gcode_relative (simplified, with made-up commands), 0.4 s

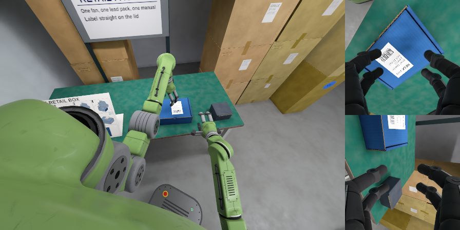R 530 57 187, 77 46 -44, 38 23 90, 49, tips 19 -33 146, 18 33 146, -18 33 146, -18 -33 147. L 569 300 197, 0 0 -100, 25 97 0, 70, tips 18 43 146, 18 -43 147, -18 -43 147, -18 43 146. Base. Camera 98 33 788, 52 26 -81, 44 -90 0

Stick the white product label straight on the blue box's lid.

M2
